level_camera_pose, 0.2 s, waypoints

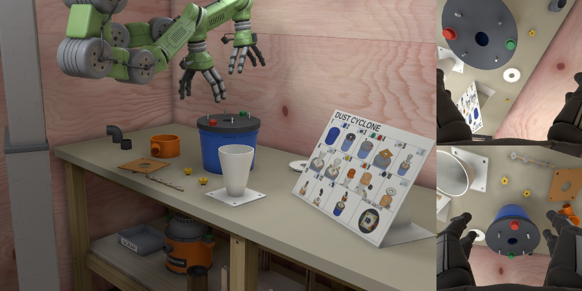R -52 298 1700, 10 99 12, -84 1 54, 122, tips 18 -70 147, 18 69 147, -18 69 147, -18 -69 147. L 110 247 1918, 13 99 -5, 47 -2 88, 126, tips 18 101 127, 18 -102 129, -18 -103 128, -18 102 129. Base. Camera 594, 0 27 96, 100 0 0
R487574675510599512416501554122t500500500i500500500m500500500r500500500 L527562729513599495547498588126t500500500i500500500m500500500r500500500 B500500500

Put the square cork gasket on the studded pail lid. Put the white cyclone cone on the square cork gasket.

Ri500501500m500501500 L527562730513599495548498588126i500499500r500501500 B499496506
